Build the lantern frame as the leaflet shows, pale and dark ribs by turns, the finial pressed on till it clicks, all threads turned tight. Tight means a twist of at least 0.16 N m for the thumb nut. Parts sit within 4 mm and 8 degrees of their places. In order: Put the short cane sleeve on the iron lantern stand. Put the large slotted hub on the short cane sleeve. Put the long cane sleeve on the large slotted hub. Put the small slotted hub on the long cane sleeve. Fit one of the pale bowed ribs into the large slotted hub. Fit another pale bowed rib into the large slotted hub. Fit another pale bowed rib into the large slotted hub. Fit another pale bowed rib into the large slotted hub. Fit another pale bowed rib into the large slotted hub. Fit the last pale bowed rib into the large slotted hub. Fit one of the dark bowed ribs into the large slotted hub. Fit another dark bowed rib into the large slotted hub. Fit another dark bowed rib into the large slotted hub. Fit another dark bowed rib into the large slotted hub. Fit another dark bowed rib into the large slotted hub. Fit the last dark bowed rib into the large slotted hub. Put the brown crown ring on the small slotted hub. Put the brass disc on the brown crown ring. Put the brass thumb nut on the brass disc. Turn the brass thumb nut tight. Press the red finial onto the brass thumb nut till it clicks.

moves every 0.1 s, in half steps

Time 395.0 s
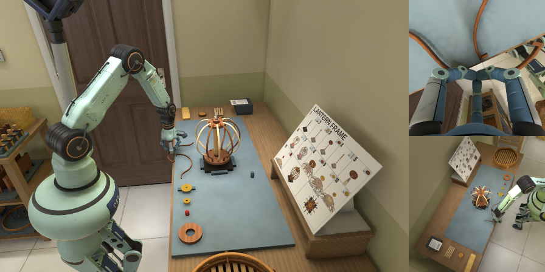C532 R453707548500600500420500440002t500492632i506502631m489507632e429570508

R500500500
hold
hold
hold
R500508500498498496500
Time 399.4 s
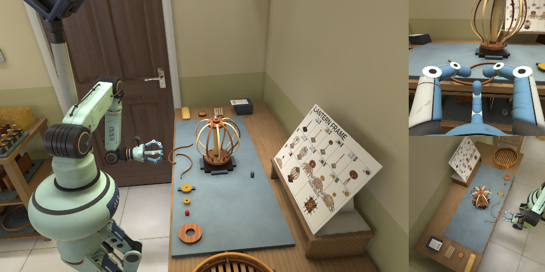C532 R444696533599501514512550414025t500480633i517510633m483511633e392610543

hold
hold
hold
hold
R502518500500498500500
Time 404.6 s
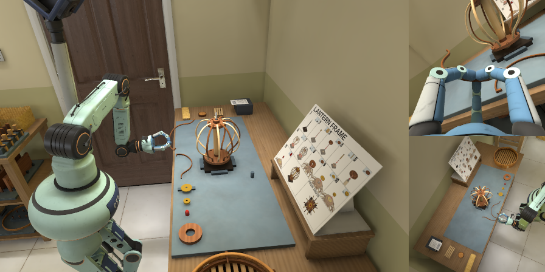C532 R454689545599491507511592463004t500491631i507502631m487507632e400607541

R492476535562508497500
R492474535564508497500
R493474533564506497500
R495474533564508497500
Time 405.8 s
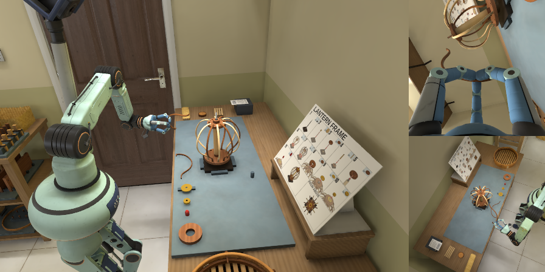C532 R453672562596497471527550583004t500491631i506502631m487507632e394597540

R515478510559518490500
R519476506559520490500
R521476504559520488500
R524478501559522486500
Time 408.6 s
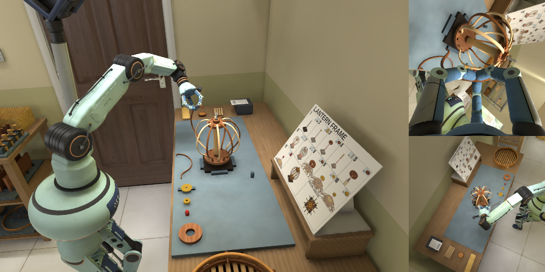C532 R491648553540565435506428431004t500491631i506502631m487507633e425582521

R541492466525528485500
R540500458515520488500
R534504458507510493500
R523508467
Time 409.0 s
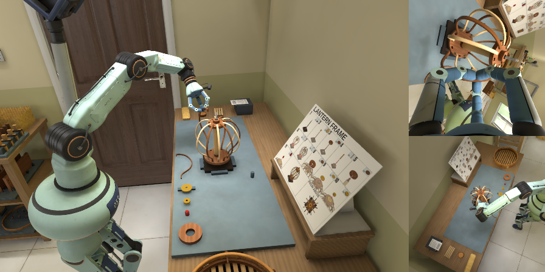C532 R499648545536570438488437423004t500491631i506502631m487507633e429579515

R512504481
R505502491
R502500498
hold
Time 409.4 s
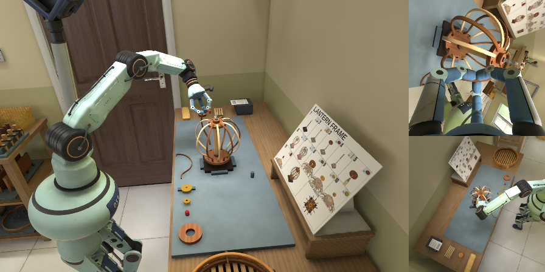C532 R501649542536570438489437423004t500491631i506502631m487507633e430578514

Ri492500496
hold
hold
R507508489500504504500
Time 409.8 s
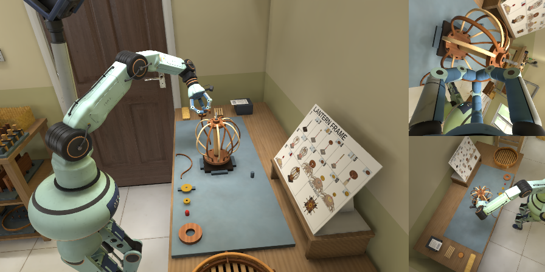C532 R501649542536570438489437423004t500491631i506502631m487507633e430577514

R512516481499506506500
R512520479498506504500
R508518485498504502500
R505514491498504502500
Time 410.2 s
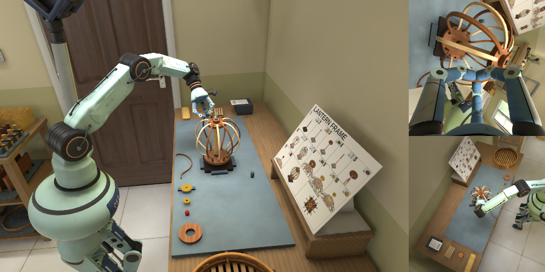C532 R503653538531570436488436424004t500491631i506502631m487507633e433580513

hold
R500502500
R500500500i493500496m510493492
hold
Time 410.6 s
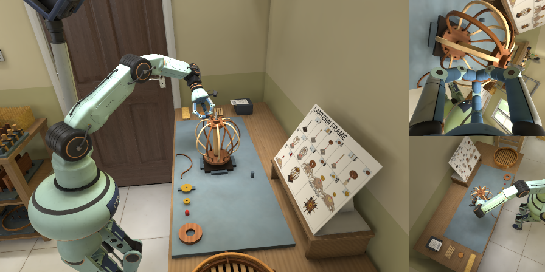C532 R503653538530570435487436424004t500491631i506502631m487507633e434581513

hold
hold
R500500500500498500500
R500500500500496502500
hold
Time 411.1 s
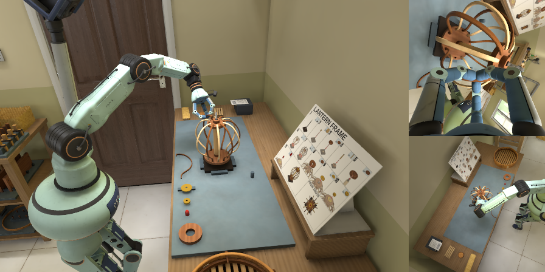C532 R503653538531570436489436424004t500491631i506502631m487506633e434581513

hold
R500502500
hold
R500504500
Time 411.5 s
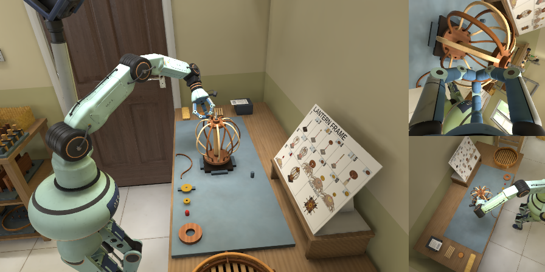C532 R503654538531570436489436424004t500491631i506502631m487506633e434581513

R500506500
R500508500
R500506500
R500504502
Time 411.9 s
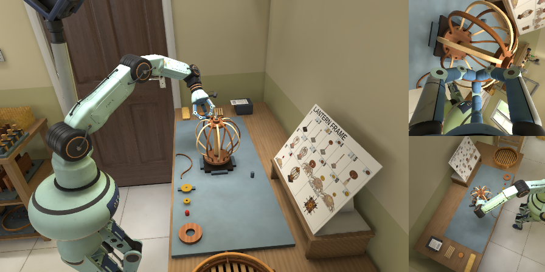C532 R503655538531570436489436424004t500491631i506502631m487506633e434581513

hold
R500502500
hold
hold
hold
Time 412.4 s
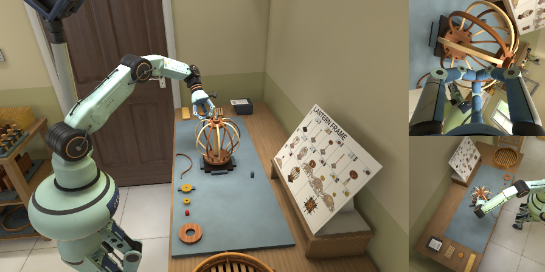C532 R503655538531570436489436424004t500491631i506502631m487506633e434581513

R500502500500498500500
R498506500
R498506500
R500506498t500503498i495500498m508496494
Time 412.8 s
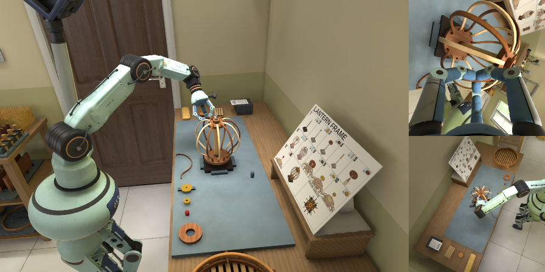C532 R503656538531570436490436424004t500491631i506502631m487506633e434581513

Rt500501499i498500499m503498498
Rt500499500i501501500m499500500
Rt500497500i503502500m497501500
Rt500495500i504503500m496502500
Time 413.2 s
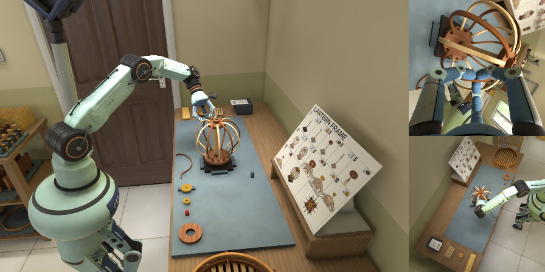C532 R503657538531570436490436424009t500489631i508503631m485508633e434581513

Rt500491501i510507501m494504499
hold
Ri506505501m500501500
Ri502502501
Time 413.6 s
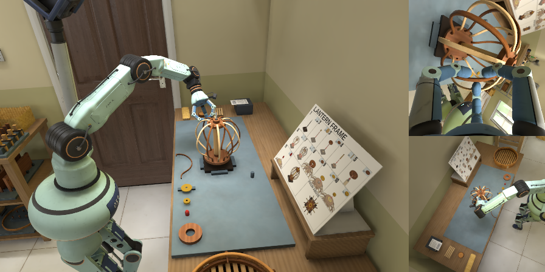C532 R503657538531570436490436424024t500481632i516509632m480511632e434581513

hold
hold
R493488511m501500500
R484476522500498502500i501501500
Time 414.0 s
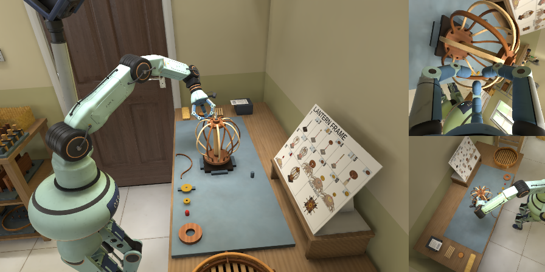C532 R503656539531570436490436424023t500480632i517509632m483510633e433581514

R477470529501494506500
R471470529499486512500t500499500m499501500
R464478524497472524500i501501500
R460488516496458535500
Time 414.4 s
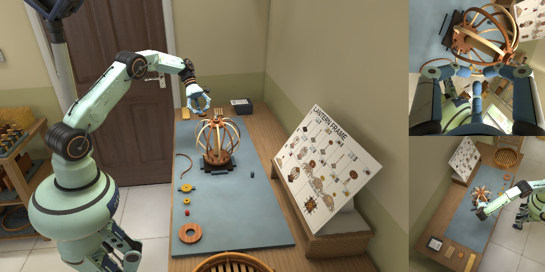C532 R497650545532573439505435424025t500480632i518510632m482510633e429578514

R459494512496452539500
R459494512498450536500
R459496512498450536500
R459496512498448536500
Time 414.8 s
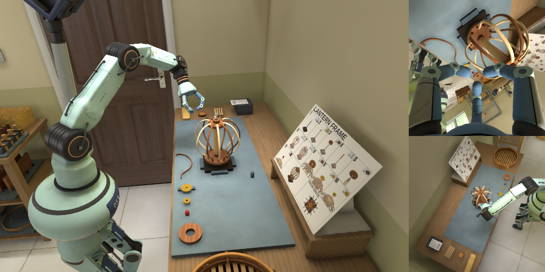C532 R486649548531581450555442440026t500479632i518511632m482511633e424568510

R463500510498448534500
R467504508499448532500
R470510505499448532500
R472514503497448532500
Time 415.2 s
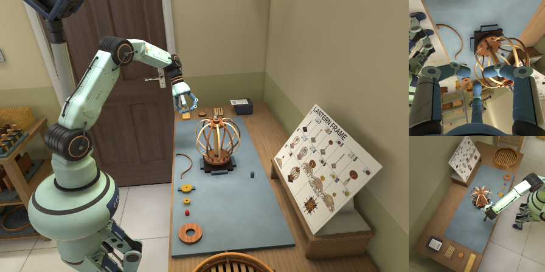C532 R479651550529587461586458469026t500479632i518511632m482511633e420561506

R476520499497446532500
R479524496499446532500
R485530492501446530500
R491536489501444528500
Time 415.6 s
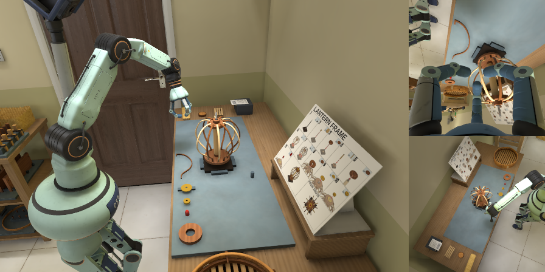C532 R475657549522593470598479508026t500479632i518511632m482511633e420558502

R494544485499444528500
R498548482501444528500
R502554480503442528500
R504554479503442526500
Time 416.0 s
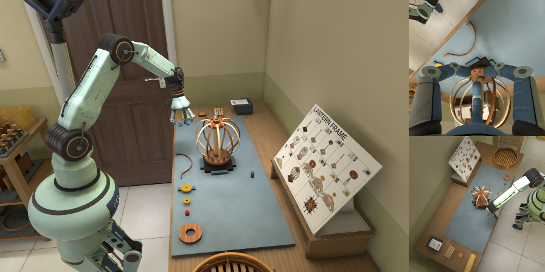C532 R474668545514597479587499549026t500479632i518511632m482511633e423558500

R502556480505442524500
R502558480506442521500
R502560478508440519500
R502560478508440517500
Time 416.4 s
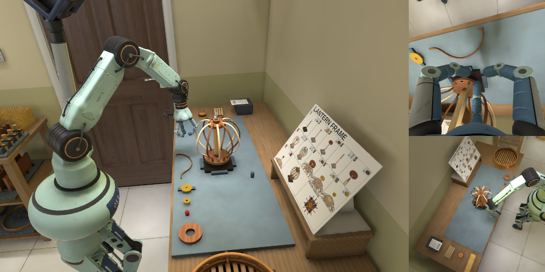C532 R475681541506599487557507582026t500479632i518511632m482511633e428561498

R502560478510440515500
R502560478511440513500
R502562478511440509500
R502560478511442507500
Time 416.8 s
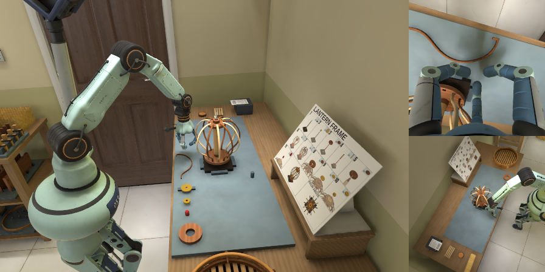C532 R475694536501600496516504599026t500479632i518511632m482511633e434565497

R502546484509454505500
R501532488506468501500
R499516494504482500500
R500506496502492500500
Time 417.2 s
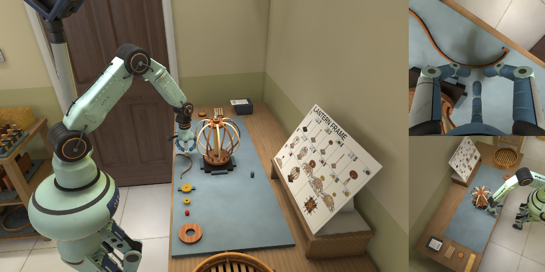C532 R475700534499600500495500600026t500479632i518511632m482511633e437568497

R500502498
hold
hold
R500518500
R500536500
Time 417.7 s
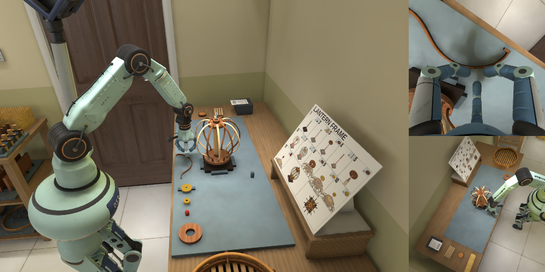C532 R475702534500600501494499600026t500479632i518511632m482511633e438569497

R502540500
R502536500
R500532500
R500526500
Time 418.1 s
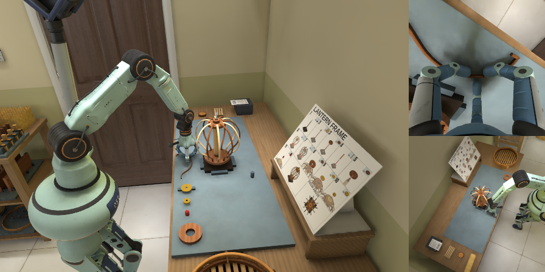C532 R475710534499600500494500600026t500479632i518511632m482511633e441574499

R500514500
hold
Rt500505501i496498501m503498501
hold
